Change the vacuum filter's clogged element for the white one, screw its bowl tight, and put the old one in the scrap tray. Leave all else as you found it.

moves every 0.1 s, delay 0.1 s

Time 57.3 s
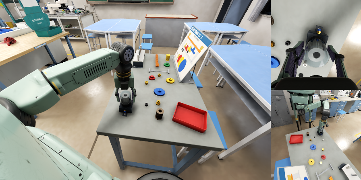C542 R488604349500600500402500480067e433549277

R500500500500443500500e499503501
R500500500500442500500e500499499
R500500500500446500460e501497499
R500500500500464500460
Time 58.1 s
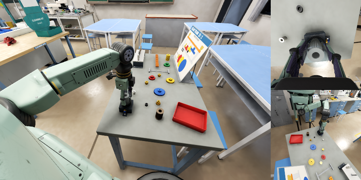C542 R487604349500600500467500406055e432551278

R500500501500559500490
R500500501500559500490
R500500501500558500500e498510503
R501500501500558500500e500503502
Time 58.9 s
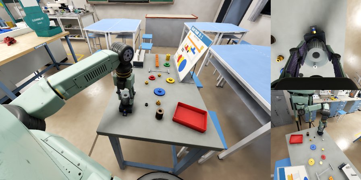C542 R487604349500600500408500540054e431559280

R501500500500558500500e500498499
R501500500500558500500e500500500
R500500500500559500500e500498499
R500500500500559500500
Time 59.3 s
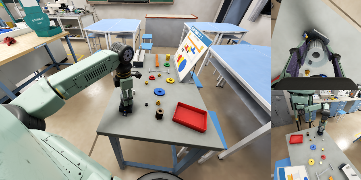C542 R487604349500600500468500595054e431560281

R500500500500559500500e500496498
R500500500500559500500e500498499
R500500500500559500500e500501501
R500500500500559500500e500500500
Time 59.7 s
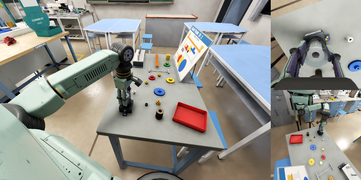C542 R487604349500600499540500592054e431559280

R500500500500559500500
R500500500500558500500e500496498
R500500500500559500500e500498499
R500500500501558500500
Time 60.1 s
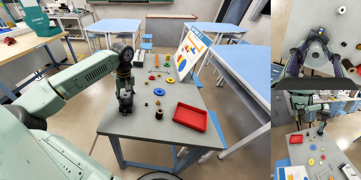C542 R487604349500600499598500521054e431559281

R500500500500554500500
R500500500500536500500
R500500500500514500500
hold
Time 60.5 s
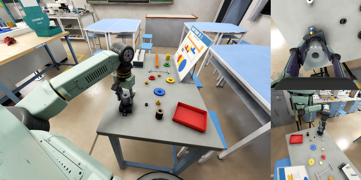C542 R487605349500600500588500453054e430563282

hold
R500500501500498500512
R500500501500493500500
R500500500500474500500
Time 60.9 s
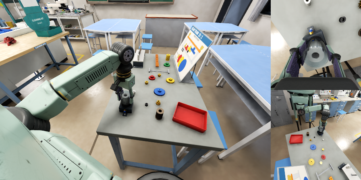C542 R487605349500600500587500451055e430563282

R500500500500455500500e501484494
R500500500500445500500
R500500500500442500500
R500500500501442500500
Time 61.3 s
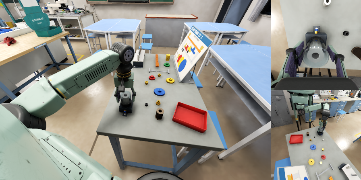C542 R487605349499600499600501503066e431558281

R500499499501443500500
R500499500500442499500e504480492
R500500500500443499500e502492497
R500500500500443500500
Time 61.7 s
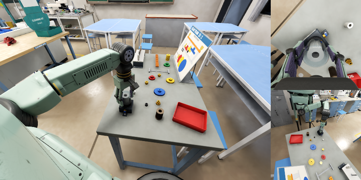C542 R488605349500600500565500576066e432550278

R500500500500442500500e499504501
R500500500500443500500
R500501500500443499500e499503500
R500500500500443500500e499500499
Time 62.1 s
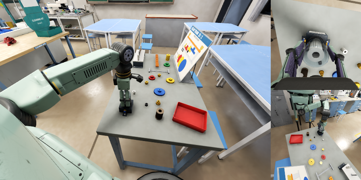C542 R487605349500600500489500599066e433550278

R500500500500442500500e498504500
R500500500500443500500e500501500
R500500500500442500500e501497499
R500499500500442500500e500499500
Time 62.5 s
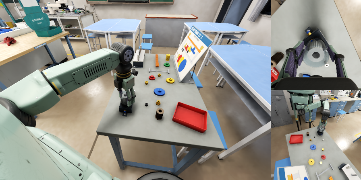C542 R487605349500600500420500560066e432550278

R500499500500442500500e500500500
R500500500500442500500e499504501
R500500500500442500500
R500500500500442500500e500500500
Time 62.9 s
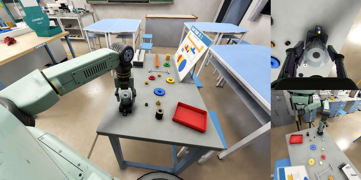C542 R487604349500600500400500492066e432550277

R500500500500446500460e500500500
R500501500500464500460
R500500500500487500460
R500500499500518500460
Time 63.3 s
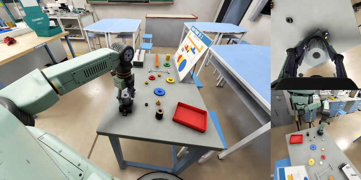C542 R487604349500600500437500422062e433549277

R501500501500543500460
R501500501500556500490
R501500501500560500490
R501500500500559500490
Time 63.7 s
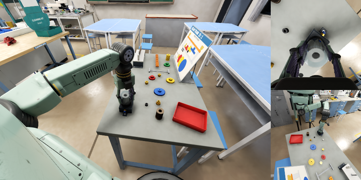C542 R487605349500600500413500450054e432553279

R501500500500558500500
R501500500500559500500e499504501
R501500500500559500500
R501500500500559500500e500500500
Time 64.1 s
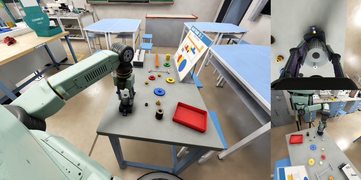C542 R487605349500600500408500540054e431559280

R500500500500558500500e500500500
R500500500500558500500e500500500
R500500500500558500500e501497500
R500500500500558500500
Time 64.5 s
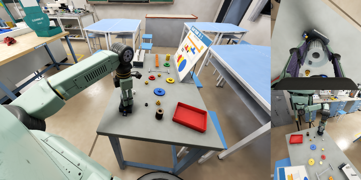C542 R487605349500600500469500595054e430560281

R500500500500559500500e501499501
R500500500500559500500e501497500
R500500500500558500500e500499500
R500500500500559500500e501497500
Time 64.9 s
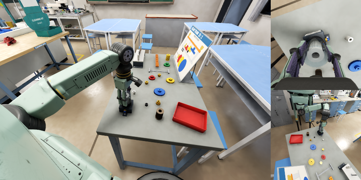C542 R487605349500600500549500587054e430559281

R500500500500558500500
R500500500500558500500e500500500
R500500500500558500500e500498499
R500500500501558500500
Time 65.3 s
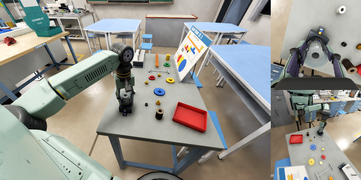C542 R487605349500600499598500521054e431560281

R500500501501556500500
R500500501500537500500
hold
hold
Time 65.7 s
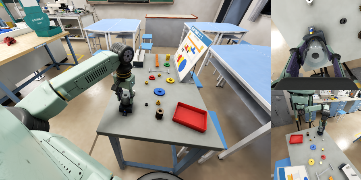C542 R487605349500600500588500452054e430563282

R500500501501500500500
hold
hold
R500500501500498500512
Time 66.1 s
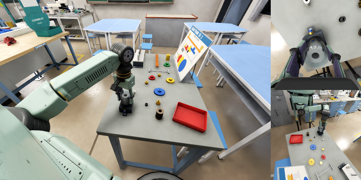C542 R487605349500600500586500450054e430564282

R500500501500493500500
R500500500500475500500
R500499500501456500500e501484494
R500499500500446500500
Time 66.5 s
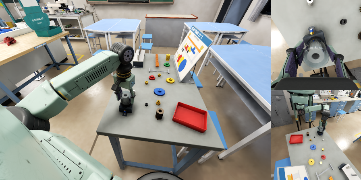C542 R487605349500600499593500463066e430562282

R500500500500446500500
R500501500500445500500
R500500499500445500500
R500499500500445500500e505479493
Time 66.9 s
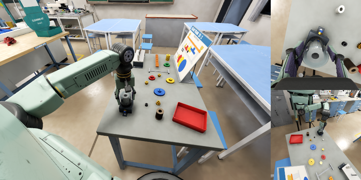C542 R487605349500600500593500538066e431555279

R500500500500445500500e503487495
R500500500500446500500e500496497
R500500500500445499500e500498498
R500500500500445500500e499502500
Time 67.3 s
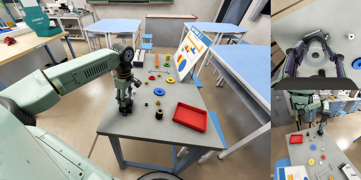C542 R487605349500600499539501592066e433550278

R500500500500444500500
R500500500500445500500e499503500
R500499500500445500500e500499499
R500500500500446500500e498506501
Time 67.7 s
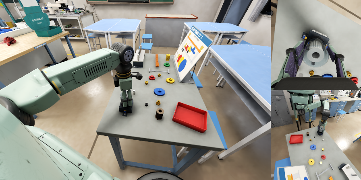C542 R487605349500600500462500592066e433549277

R500500500500445500500
R500501500500445500500e499502500
R500500500500446500500e499501500
R500500500500446500500e500500500
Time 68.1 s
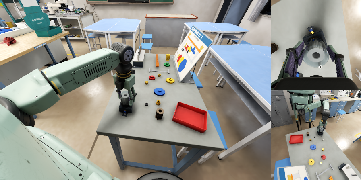C542 R487605349500600500408500539066e432550277

R500500500500445500500e500501500
R500500500500446500500
R500500500500449500460e499503501
R500499500500464500460
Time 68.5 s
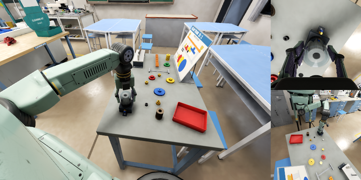C542 R487605349500600500404500473066e433549277

R500500500500487500460e498508503
R500500500500517500460
R501500500500539500490
R501500500500550500490
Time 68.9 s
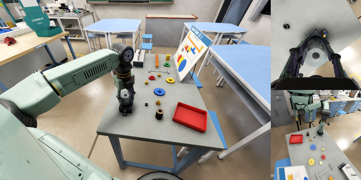C542 R487605349500600500417500444055e432552278

R501500500500554500490
R501500500500553500500
R501500500500554500500e499508503
R501500500500553500500e500500500
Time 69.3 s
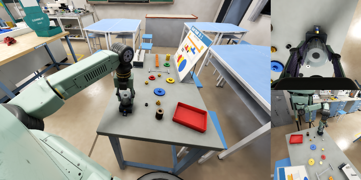C542 R487605349500600500400500504054e431559280

R501500500500554500500
R500500500500553500500e500498499
R500500500500553500500e500497499
R500500500500552500500
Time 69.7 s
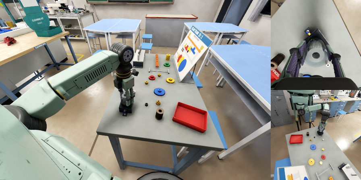C542 R487605349500600500430500571054e430560281

R500500500500552500500e500500500
R500500500500551500500e500498499
R500500500500553500500e500500500
R500500500500553500500e500498499
